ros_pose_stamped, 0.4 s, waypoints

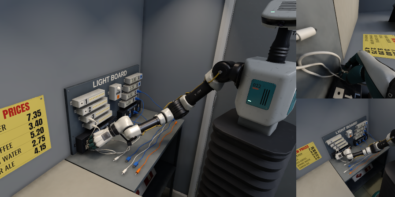R 480 -617 44, 28 -71 -65, 94 33 6, 0, tips 23 36 124, 17 57 126, 6 44 70, -10 41 62, -22 40 56. Base. Camera 900 193 701, -66 -65 -38, -71 70 6
pose: {position: {x: 0.4799, y: -0.6173, z: 0.0443}, orientation: {x: 0.536, y: 0.733, z: -0.222, w: 0.356}}
gripper: {position: 0.0000}
thumb: {thumb_x: 0.0231, thumb_y: 0.0363, thumb_z: 0.1244}
index: {index_x: 0.0166, index_y: 0.0571, index_z: 0.1258}
middle: {middle_x: 0.0065, middle_y: 0.0438, middle_z: 0.0701}
ring: {ring_x: -0.0095, ring_y: 0.0410, ring_z: 0.0619}
little: {little_x: -0.0216, little_y: 0.0399, little_z: 0.0559}
base: {forward: 0.0000, left: 0.0000, turn_left: 0.000}

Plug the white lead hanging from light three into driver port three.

pose: {position: {x: 0.4816, y: -0.6230, z: 0.0439}, orientation: {x: 0.534, y: 0.732, z: -0.225, w: 0.359}}
thumb: {thumb_x: 0.0176, thumb_y: 0.0503, thumb_z: 0.1192}
index: {index_x: 0.0189, index_y: 0.0429, index_z: 0.1198}
middle: {middle_x: 0.0065, middle_y: 0.0438, middle_z: 0.0681}
ring: {ring_x: -0.0105, ring_y: 0.0410, ring_z: 0.0609}
little: {little_x: -0.0214, little_y: 0.0401, little_z: 0.0557}
base: {forward: 0.0000, left: -0.0001, turn_left: 0.000}
